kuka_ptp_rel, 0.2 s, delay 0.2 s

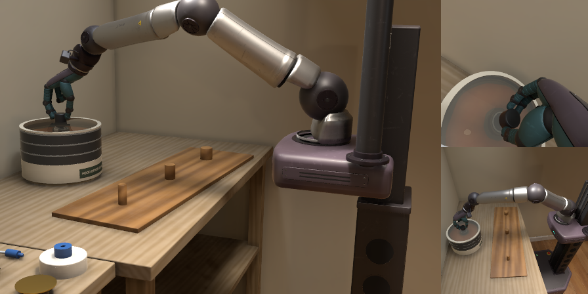R joints -17 58 -42 55 -131 -42 158, 787 -5 1037, 0 -1 -100, 100 -4 0, 27, tips 15 23 125, 24 65 126, 6 65 126, -10 43 56, -22 42 51. Torso joints 723. Base. Camera -122 1390 1344, 29 -93 -24, -95 -31 2

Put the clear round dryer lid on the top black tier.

PTP_REL {A1 -0.38, A2 -1.45, A3 -1.12, A4 -0.34, A5 -0.50, A6 -1.97, A7 0.57}
GRIP(72.6)
SET_thumb({thumb_x -0.1, thumb_y -11.8, thumb_z -0.1})
SET_index({index_x -0.1, index_y 13.7, index_z 0.7})
SET_middle({middle_x 0.0, middle_y 14.7, middle_z 0.7})
SET_ring({ring_x 0.0, ring_y -0.3, ring_z 3.5})
SET_little({little_x -0.6, little_y -1.0, little_z 4.0})
